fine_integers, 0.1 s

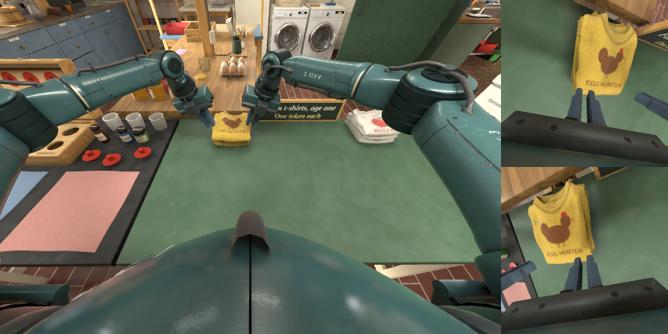R 609 -2 113, 17 31 -93, 4 -95 -31, 10. L 606 144 112, 16 -31 -94, -5 -95 31, 10. Base. Head 0 50. Camera 106 0 464, 64 0 -77, 0 -100 0
60874,-232,11325,-28114,-192,-2492,1002,60613,14353,11198,28164,-322,2403,1002,0,0,0,-9,8721

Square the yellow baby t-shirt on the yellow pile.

60669,-616,11769,-28118,-205,-2460,1000,60440,14585,11670,28166,-313,2385,1000,0,-1,0,-3,8715
